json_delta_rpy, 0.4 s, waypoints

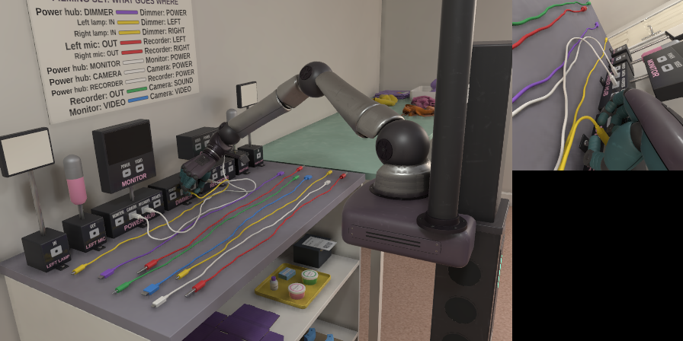R 713 1 33, 39 17 -90, -5 99 16, 8, tips 19 30 107, 18 63 108, 7 43 72, -10 40 62, -22 40 56. Base. Camera -195 988 519, 53 -80 -30, -84 -54 -5

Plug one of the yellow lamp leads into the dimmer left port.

{"arm": {"position": {"x": -2.7, "y": 0.2, "z": -0.7}, "rotation": {"roll": 0.0, "pitch": 0.1, "yaw": 0.0}, "thumb": {"thumb_x": -0.8, "thumb_y": 0.6, "thumb_z": 0.1}, "index": {"index_x": -0.3, "index_y": 0.5, "index_z": 0.0}, "middle": {"middle_x": 0.0, "middle_y": 0.8, "middle_z": 1.9}, "ring": {"ring_x": 0.0, "ring_y": 0.0, "ring_z": 3.9}, "little": {"little_x": 0.8, "little_y": 0.0, "little_z": 2.7}}, "base": {"forward": -0.3, "left": 0.0, "turn_left": 0.0}}
